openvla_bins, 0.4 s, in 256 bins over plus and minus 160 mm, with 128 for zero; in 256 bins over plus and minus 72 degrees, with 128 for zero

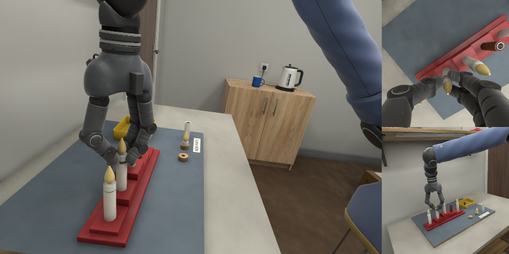R -129 47 412, -12 92 38, 65 -22 73, 6, tips 0 -15 177, 15 13 178, -15 13 178. Camera 1198, 12 -92 -38

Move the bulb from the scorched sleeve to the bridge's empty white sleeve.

127 128 129 122 174 147 0 128 128 128 128 128 128 128 128 128
